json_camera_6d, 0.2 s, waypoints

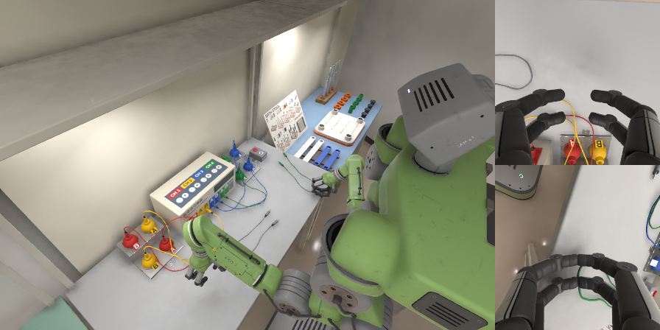R 345 135 1282, -53 55 65, -83 -50 -25, 0, tips 19 -4 131, 18 5 131, -18 7 131, -18 -7 131. L -143 372 883, -3 73 68, -57 54 -61, 33, tips 18 25 131, 18 -25 130, -18 -25 130, -18 25 130. Base. Camera 977, 3 -73 -68
{"right": {"position": [0.345, 0.135, 1.282], "rotation": [-0.190, 0.664, -0.723, -0.828, -0.504, -0.245], "gripper": 0.000, "thumb": [0.019, -0.004, 0.131], "index": [0.018, 0.005, 0.131], "middle": [-0.018, 0.007, 0.131], "ring": [-0.018, -0.007, 0.131]}, "left": {"position": [-0.143, 0.372, 0.883], "rotation": [0.818, 0.411, -0.402, -0.574, 0.543, -0.613], "gripper": 0.033, "thumb": [0.018, 0.025, 0.131], "index": [0.018, -0.025, 0.130], "middle": [-0.018, -0.025, 0.130], "ring": [-0.018, 0.025, 0.130]}, "base": [0.000, 0.000, 0.000]}

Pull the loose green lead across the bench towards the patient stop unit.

{"right": {"position": [0.334, 0.153, 1.261], "rotation": [-0.117, 0.674, -0.730, -0.789, -0.509, -0.344], "gripper": 0.000, "thumb": [0.019, 0.016, 0.113], "index": [0.018, -0.025, 0.103], "middle": [-0.018, -0.023, 0.105], "ring": [-0.018, 0.023, 0.105]}, "left": {"position": [-0.143, 0.372, 0.883], "rotation": [0.818, 0.411, -0.402, -0.574, 0.543, -0.613], "gripper": 0.033, "thumb": [0.018, 0.025, 0.131], "index": [0.018, -0.025, 0.130], "middle": [-0.018, -0.025, 0.130], "ring": [-0.018, 0.025, 0.130]}, "base": [0.000, 0.000, 0.000]}
